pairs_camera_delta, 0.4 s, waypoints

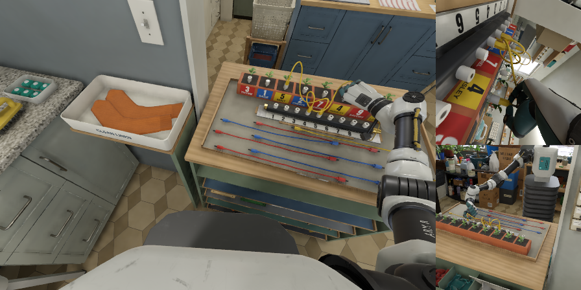R 531 -224 733, 34 -60 72, -91 -39 11, 0, tips 16 40 104, 19 55 107, 6 45 62, -10 42 56, -22 42 51. Base. Head 3 57. Camera 632, 0 -53 -85

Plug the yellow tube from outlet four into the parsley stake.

position x=-1 y=+6 z=+3 rotation rx=-0.6 ry=+0.3 rz=-0.2 thumb thumb_x=+3 thumb_y=+11 thumb_z=-6 index index_x=+3 index_y=-15 index_z=-9 middle middle_x=+0 middle_y=-1 middle_z=+1 ring ring_x=+0 ring_y=-1 ring_z=+1 little little_x=+1 little_y=+0 little_z=+0 | base forward=+0 left=+0 turn_left=+0.0
